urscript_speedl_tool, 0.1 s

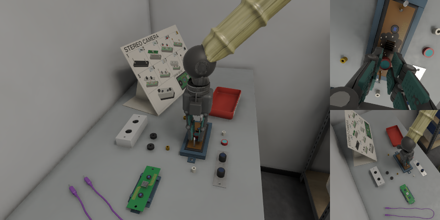R 80 437 548, 0 100 0, 96 0 -29, 19. Camera 498, -3 54 84, 100 5 0

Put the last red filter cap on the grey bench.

speedl(in_tool([0.006, -0.074, -0.085, 0.00, 0.00, 0.00]), a=5)
rq_move(221)
